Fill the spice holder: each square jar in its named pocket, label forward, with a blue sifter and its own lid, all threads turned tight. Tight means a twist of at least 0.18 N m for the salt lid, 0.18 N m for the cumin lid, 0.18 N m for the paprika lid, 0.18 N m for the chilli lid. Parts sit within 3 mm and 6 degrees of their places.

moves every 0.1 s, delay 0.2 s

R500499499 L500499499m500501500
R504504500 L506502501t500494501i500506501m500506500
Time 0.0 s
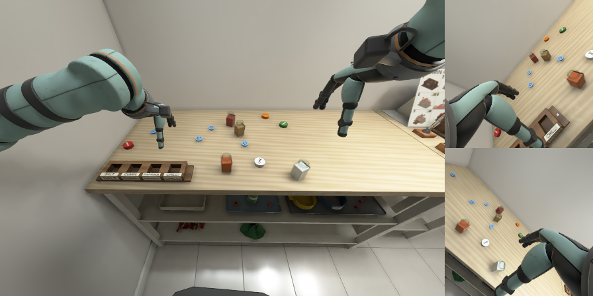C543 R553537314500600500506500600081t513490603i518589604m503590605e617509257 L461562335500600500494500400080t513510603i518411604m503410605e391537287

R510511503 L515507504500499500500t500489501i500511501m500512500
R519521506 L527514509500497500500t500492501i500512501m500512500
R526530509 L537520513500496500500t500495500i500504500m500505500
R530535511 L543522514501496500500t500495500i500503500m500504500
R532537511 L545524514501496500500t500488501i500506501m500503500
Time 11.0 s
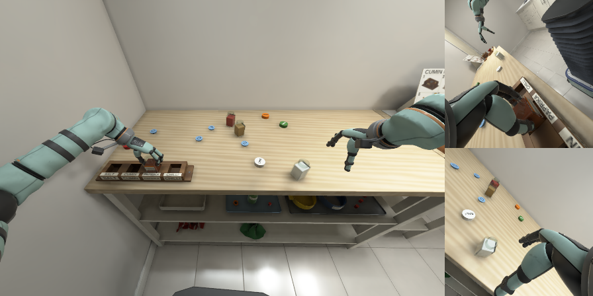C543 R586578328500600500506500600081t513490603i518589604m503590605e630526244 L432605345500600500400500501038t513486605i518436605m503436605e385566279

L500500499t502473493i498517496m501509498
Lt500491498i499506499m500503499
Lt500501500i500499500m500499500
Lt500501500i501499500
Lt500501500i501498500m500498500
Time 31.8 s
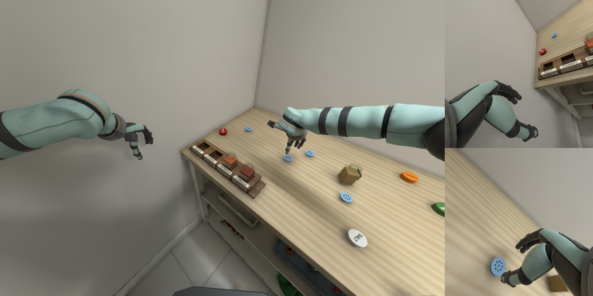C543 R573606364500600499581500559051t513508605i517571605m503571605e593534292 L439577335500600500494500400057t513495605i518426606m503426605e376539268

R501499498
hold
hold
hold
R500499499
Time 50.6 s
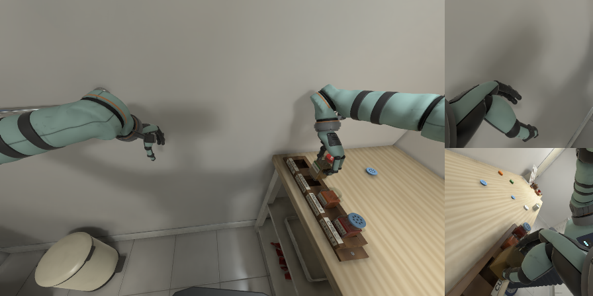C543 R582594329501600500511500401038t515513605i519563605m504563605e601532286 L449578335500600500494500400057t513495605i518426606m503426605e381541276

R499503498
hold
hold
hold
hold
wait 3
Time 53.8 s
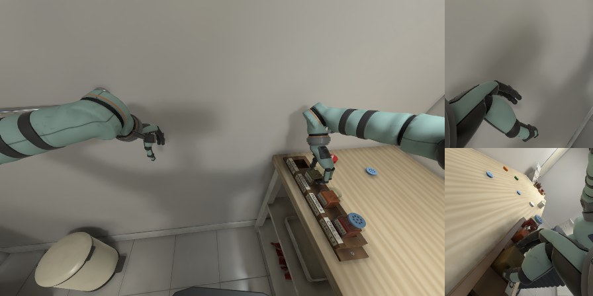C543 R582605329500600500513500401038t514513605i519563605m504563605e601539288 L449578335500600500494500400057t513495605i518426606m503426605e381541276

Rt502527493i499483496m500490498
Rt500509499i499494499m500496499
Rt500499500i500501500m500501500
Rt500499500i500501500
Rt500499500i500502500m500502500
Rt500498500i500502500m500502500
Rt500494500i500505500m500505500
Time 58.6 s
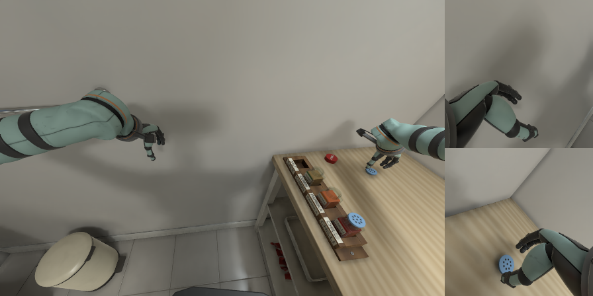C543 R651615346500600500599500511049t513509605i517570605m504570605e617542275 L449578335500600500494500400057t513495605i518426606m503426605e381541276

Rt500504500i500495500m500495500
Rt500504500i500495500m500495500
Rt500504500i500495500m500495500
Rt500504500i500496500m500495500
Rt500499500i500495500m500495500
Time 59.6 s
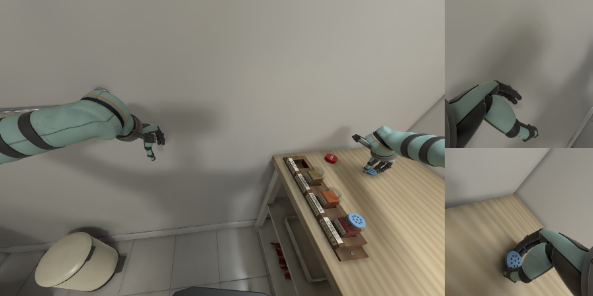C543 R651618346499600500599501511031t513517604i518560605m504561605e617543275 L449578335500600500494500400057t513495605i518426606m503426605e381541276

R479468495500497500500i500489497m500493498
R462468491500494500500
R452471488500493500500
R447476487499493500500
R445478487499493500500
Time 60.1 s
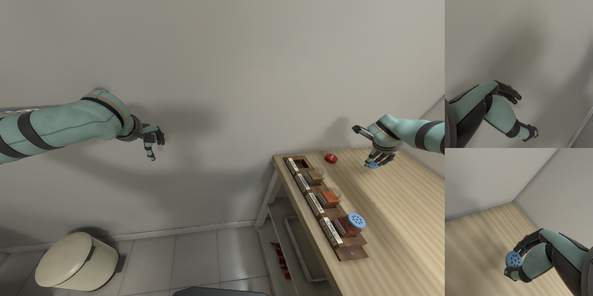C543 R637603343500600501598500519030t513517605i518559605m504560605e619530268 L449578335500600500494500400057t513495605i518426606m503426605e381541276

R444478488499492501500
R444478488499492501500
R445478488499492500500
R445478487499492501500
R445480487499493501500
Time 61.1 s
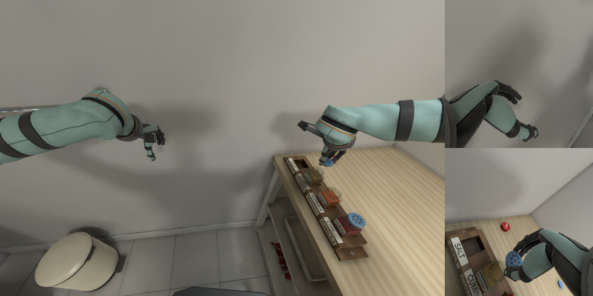C543 R582589331501600500590499544030t513517605i518559605m504560605e611517272 L449578335500600500494500400057t513495605i518426606m503426605e382541276

R501505499
hold
hold
Rt502516496i499491498
hold
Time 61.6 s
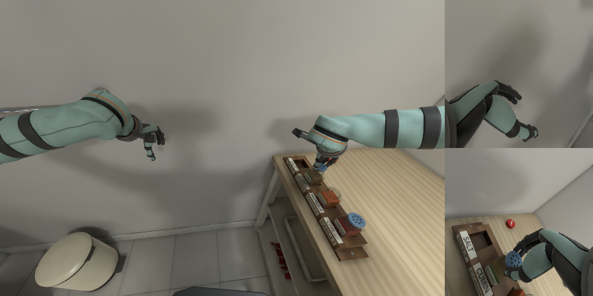C543 R582593331500600500590500544030t513517605i518559605m504560605e611519274 L449578335500600500494500400057t513495605i518426606m503426605e381541276

hold
hold
hold
R501499498
hold
hold
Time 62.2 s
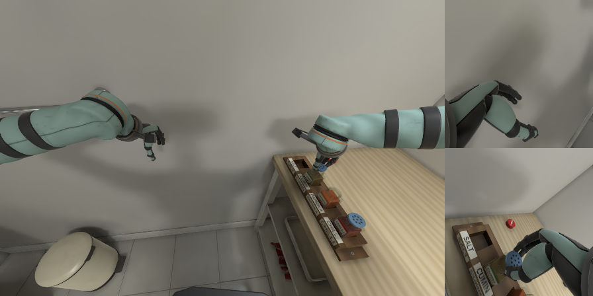C543 R582593331500600500590500544030t514518605i518559605m504560605e611519273 L449578335500600500494500400057t513495605i518426606m503426605e381541276

hold
R500499498
R500500497501500501500
R499501497
R500502498
R500502499
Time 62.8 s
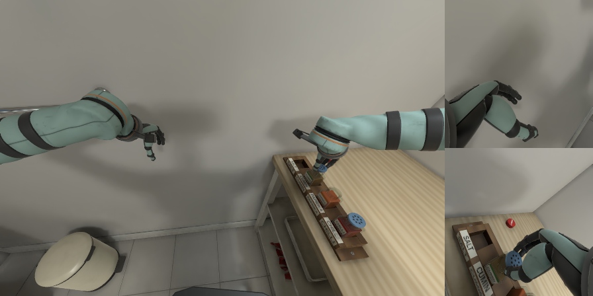C543 R582594330499600500590501544030t514518605i518559605m504560605e611519273 L449578335500600500494500400057t513495605i518426606m503426605e381541276

R500502499
R500502499
R500502499
R500502499
hold
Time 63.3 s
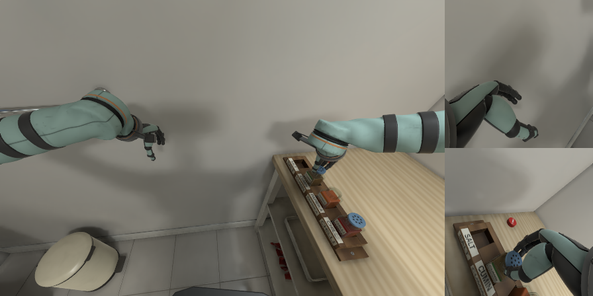C543 R582596330499600500590501544030t514518605i518559605m504560605e611520274 L449578335500600500494500400057t513495605i518426606m503426605e381541276

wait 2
Rt500508498i499495499m500497499
Rt500499500i500499500m500499500
Ri500501500m500501500
Rt500499500i500502500m500502500
Rt500499500i500503500m500503500
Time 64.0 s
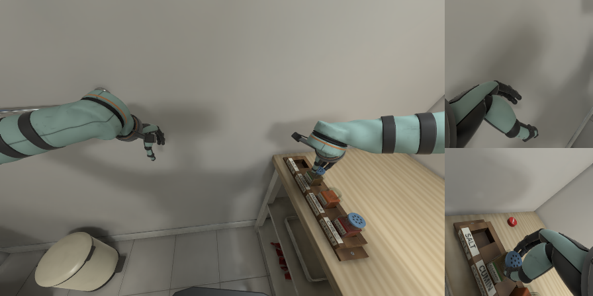C543 R582596330499600500590501544032t513515605i518560605m503560605e611520274 L449578335500600500494500400057t513495605i518426606m503426605e381541276

Rt500498500i500503500m500503500
Rt500493500i500508500m500508500
Rt500494500
Rt499496500
hold
hold
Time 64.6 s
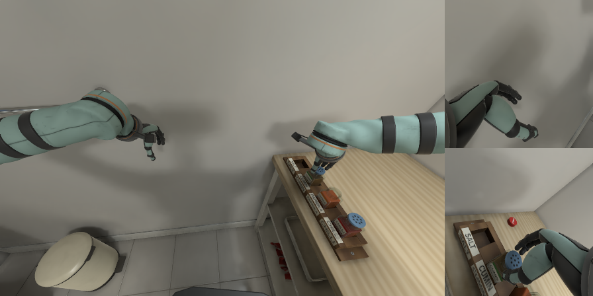C543 R582596330499600500590501544046t513510605i518568605m503569605e611520274 L449578335500600500494500400057t513495605i518426606m503426605e381541276

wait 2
R500497499
R500491499
R501481499
R506475503500499501500
R516474512500498500500
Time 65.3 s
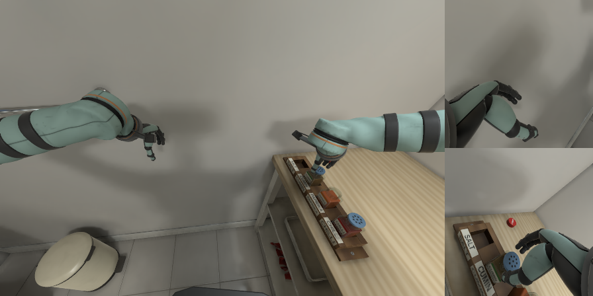C543 R582592330499600500590501544048t513509605i518569605m503570605e611518272 L449578335500600500494500400057t513495605i518426606m503426605e381541276

R526485522500496499500t500495500i500505500m500505500
R534503528500495500500i500506500
R538515532501495500500t500495500
R539518533501495499500i500502500m500502500
R538517532501495499500
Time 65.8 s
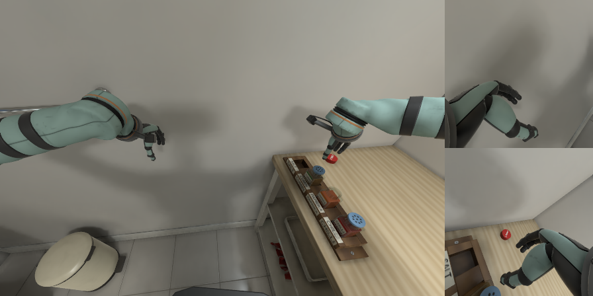C543 R597589344499600500586501551057t513505605i518575605m503574605e614520271 L449578335500600500494500400057t513495605i518426606m503426605e381541276

R538517531501495499500
R536518530501495499500
R534520528501496499500
R525520520502497499500
R512520510
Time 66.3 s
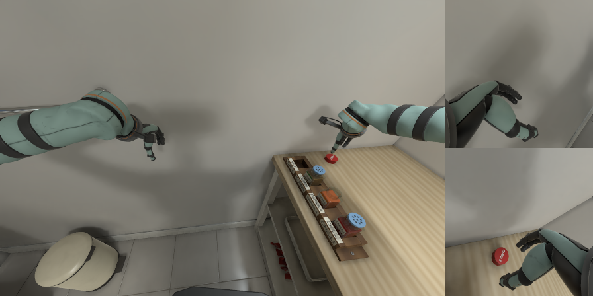C543 R617600361500600499582501558059t513504605i518575605m503575605e612532278 L449578335500600500494500400057t513495605i518426606m503426605e381541276

R503515502501499500500
R500507499
hold
hold
R500499499
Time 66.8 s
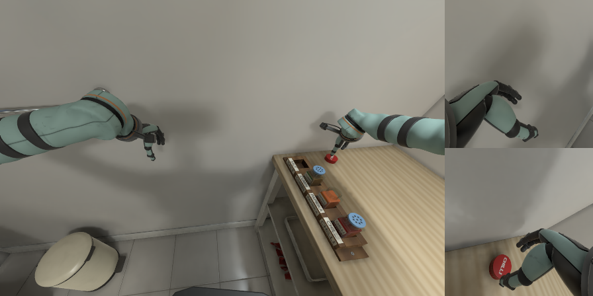C543 R620607364500600500580500559059t513504605i518575605m503575605e611537280 L449578335500600500494500400057t513495605i518426606m503426605e381541276

hold
R499499499
hold
hold
hold
hold
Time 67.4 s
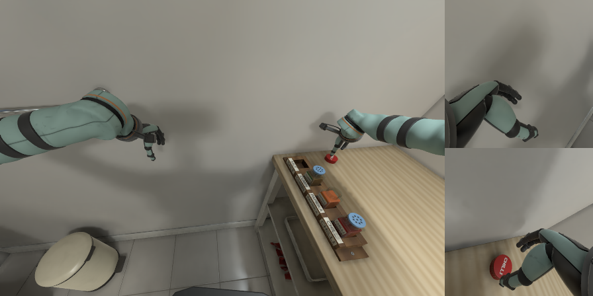C543 R620607364500600500580500559059t513504605i518575605m503575605e611537280 L449578335500600500494500400057t513495605i518426606m503426605e381541276

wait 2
R500505498
R500512498
R500517498
R499519499t500502500i500497500m500497500
R499516499t500504500i500495500m500495500
R500510498i500495500m500495500
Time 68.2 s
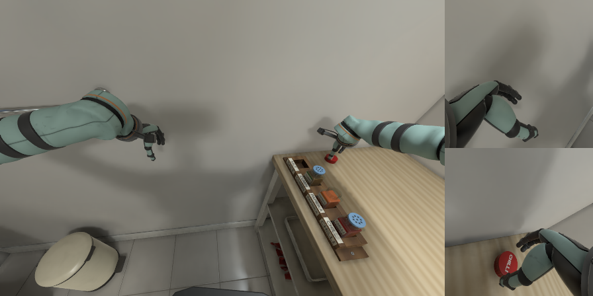C543 R620615364500600500580501559058t513504605i518575605m503575605e611541281 L449578335500600500494500400057t513495605i518426606m503426605e381541276

R500504498t500504500i500495500m500495500
Rt500504500i500495500m500495500
Rt500504500i500495500m500495500
Rt500504500i500495500m500495500
Rt500504500i500495500m500495500
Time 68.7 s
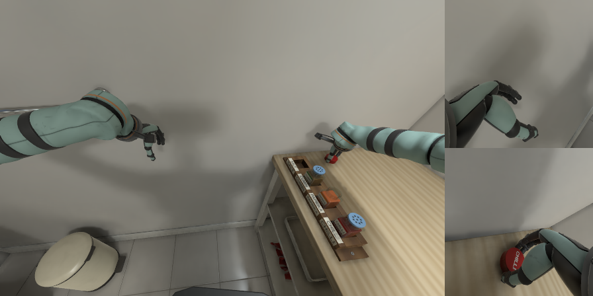C543 R620618364500600500580500559045t513509605i518567605m503567605e610543281 L449578335500600500494500400057t513495605i518426606m503426605e381541276

Rt500499500i500499500m500495500
Rt500501500m500499500
Rt500509499i500495499m500498499
Rt501518497i500490498m500496498
Rt501522496i499487497m500494498
R500497499
R499486499t501521496i499485497m500492498
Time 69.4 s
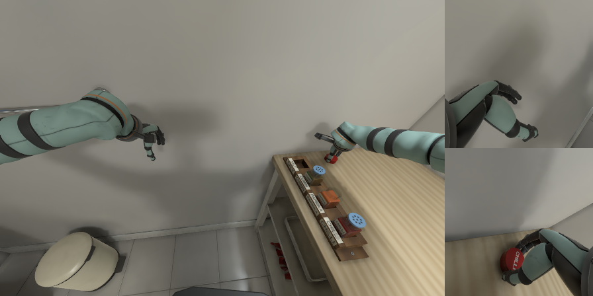C543 R620618364500600500580500559039t513512604i518564605m503563605e610543281 L449578335500600500494500400057t513495605i518426606m503426605e381541276

R496475497500498500500
R482472492500491500500t502521496m501492498
R466472488500482500500
R456477486500477500500
R450482484500474500500
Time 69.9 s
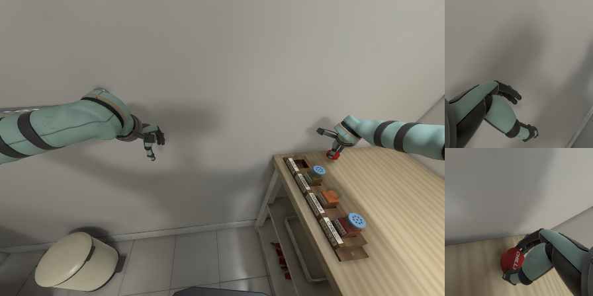C543 R615608362500600500574500567038t512512604i518563605m503563605e614535276 L449578335500600500494500400057t513495605i518426606m503426605e381541276

R447485483500472500500
R447486483499472501500
R448486483499473501500
R447485483499472501500
R447485483499472501500
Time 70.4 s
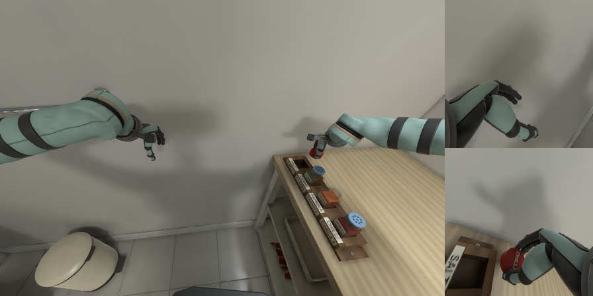C543 R587600353501600500532499595038t513512604i518563605m503563605e617528271 L449578335500600500494500400057t513495605i518426606m503426605e381541276

R448485483500472501500
R448486483500472501500
R448486483499472501500
R449486484499473501500
R452487485500475501500
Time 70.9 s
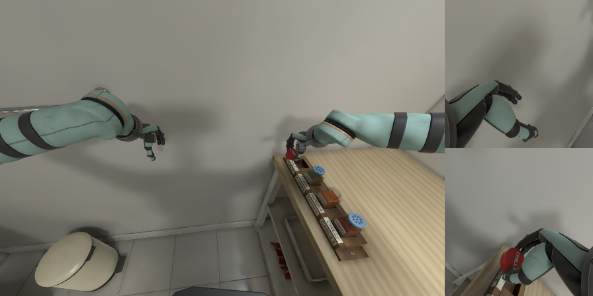C543 R558592344501600500479500598038t513512604i518563605m503563605e614525273 L449578335500600500494500400057t513495605i518426606m503426605e381541276

R462489488500480501500
R474492491500486501500
R487495495500493500500
hold
R500499499500500501500
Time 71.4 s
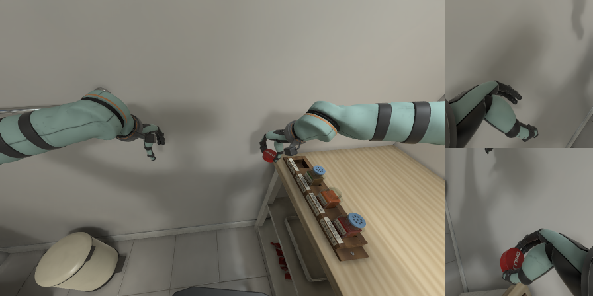C543 R538587338500600500445500584038t513512604i518563605m503563605e609523277 L449578335500600500494500400057t513495605i518426606m503426605e382541276

hold
hold
hold
hold
B499501496
B496503483
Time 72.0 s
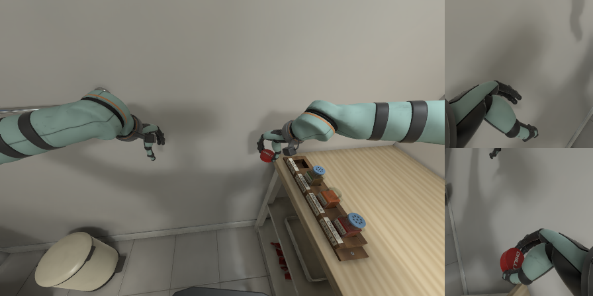C543 R537587338500600500445500583038t513512604i518563605m503563605e609523277 L449578335500600500494500400057t513495605i518426606m503426605e381541276

B493507465
B490510451
B488512443
B488512442
B489511448
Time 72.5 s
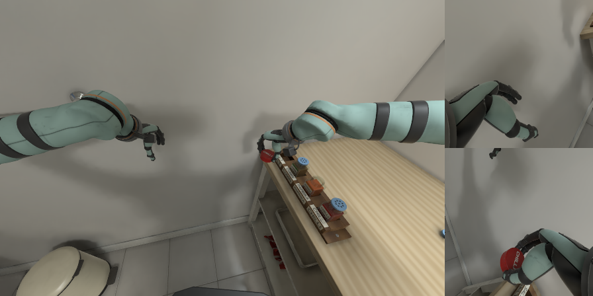C543 R537587338500600500445500583038t513512604i518563605m503563605e609523277 L449578335500600500494500400057t513495605i518426606m503426605e381541276

B492508460
B495504477
B498501488
B497500482
B494499466
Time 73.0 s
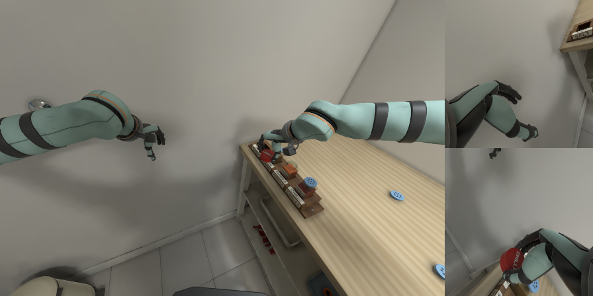C543 R538587339500600500445500583038t513512604i518563605m503563605e609523278 L449578335500600500494500400057t513495605i518426606m503426605e382541277

B492499452
R502497495 B491499443
B490499441
B491500448
B494500459
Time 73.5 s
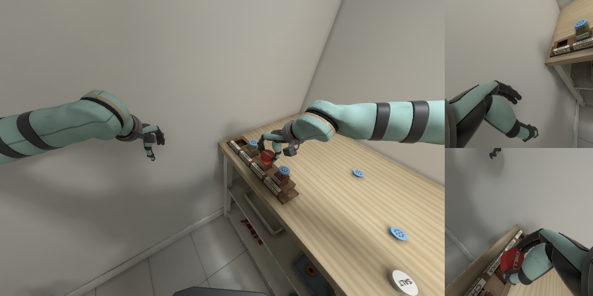C543 R537587338500600500445500583038t513512604i518563605m503563605e609523277 L449578335500600500494500400057t513495605i518426606m503426605e381541276

B497499476
hold
hold
hold
hold
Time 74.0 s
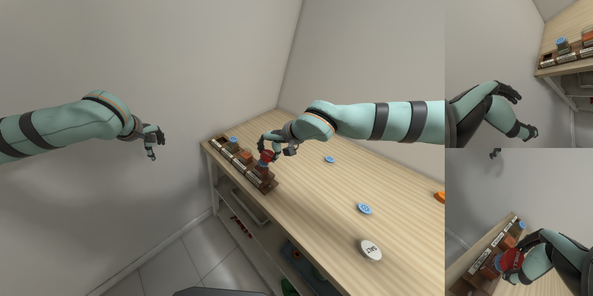C543 R537587338500600500445500583038t513512604i518563605m503563605e609523277 L449578335500600500494500400057t513495605i518426606m503426605e381541276

hold
hold
hold
hold
R498504500500499500500
R496508500
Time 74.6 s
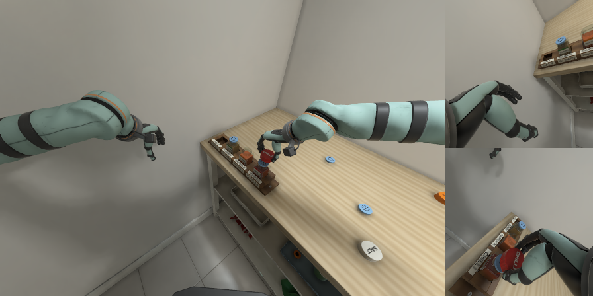C543 R537587338500600500445500583038t513512604i518563605m503563605e609523277 L449578335500600500494500400057t513495605i518426606m503426605e381541276

R497507500
R498503500
hold
hold
hold
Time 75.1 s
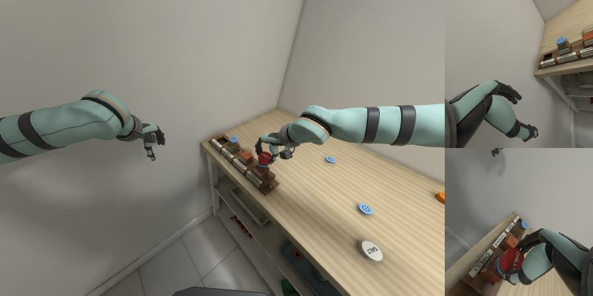C543 R536590339500600500444500583038t513512604i518563605m503563605e608525279 L449578335500600500494500400057t513495605i518426606m503426605e381541276

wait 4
R502499498
hold
hold
hold
R500500499
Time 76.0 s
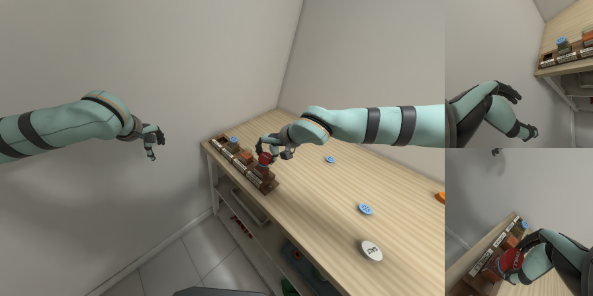C543 R536590339500600500444500583038t513512604i518563605m503563605e608525279 L449578335500600500494500400057t513495605i518426606m503426605e381541276

R500502498
R500503498
R500504498500499500500
R500504498
R501503499
R501503499
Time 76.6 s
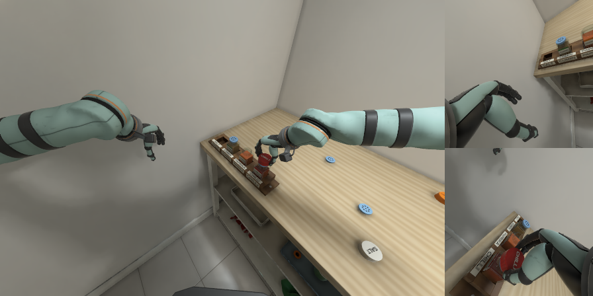C543 R536593338500600500444500583038t513512604i518563605m503563605e608526279 L449578335500600500494500400057t513495605i518426606m503426605e381541276

R500503499
R500503499
R500502499
R500503499
R501504499
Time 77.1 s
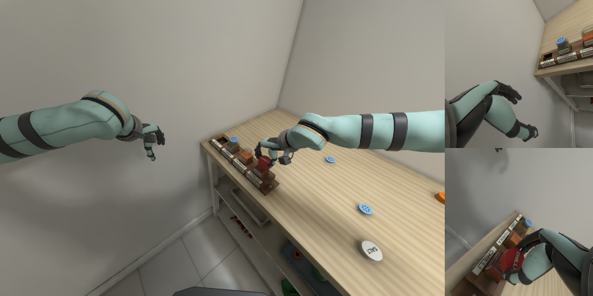C543 R536595338500600500443500583038t513512604i518563605m503563605e608527280 L449578335500600500494500400057t513495605i518426606m503426605e381541276

R500498499
R500498499
hold
hold
R501499498
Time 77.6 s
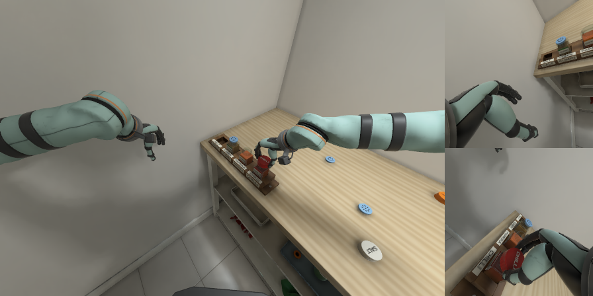C543 R536595339500600500443500583038t513512604i518563605m503562605e608527280 L449578335500600500494500400057t513495605i518426606m503426605e381541276

hold
R501498499
R501491499
R501485498
R500488498
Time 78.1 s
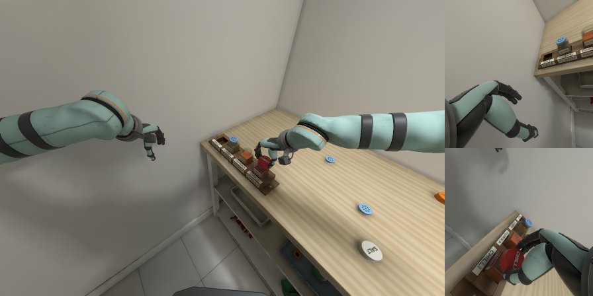C543 R537594338500600500444500583038t513512604i518563605m503562605e609527279 L449578335500600500494500400057t513495605i518426606m503426605e381541276

hold
Rt500522496m501493499
hold
hold
R500500499500500499500
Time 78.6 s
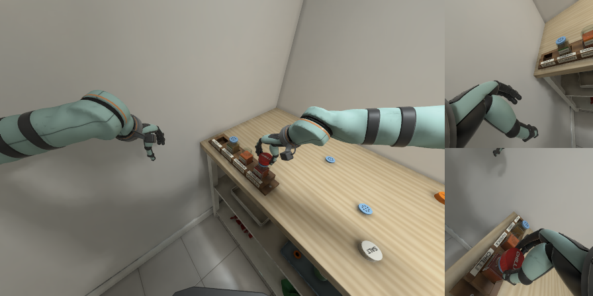C543 R536591338500600500444500583039t512512604i518563605m504563605e609525279 L449578335500600500494500400057t513495605i518426606m503426605e381541276

R499502500499500499500
R498503500499500499500
R499503500t503522496
R500503499
R501503499
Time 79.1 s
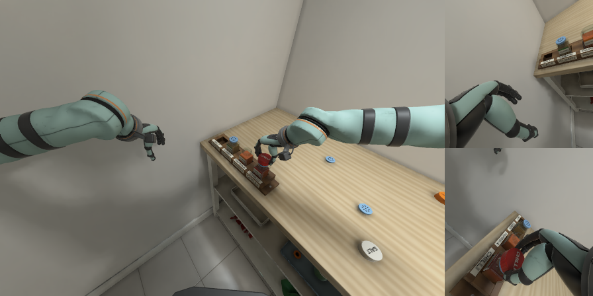C543 R536592339501600499444502582039t511512604i518563605m504563606e607526280 L449578335500600500494500400057t513495605i518426606m503426605e381541276

R501503499
R500503499
R500502499
R500502499
R500503499
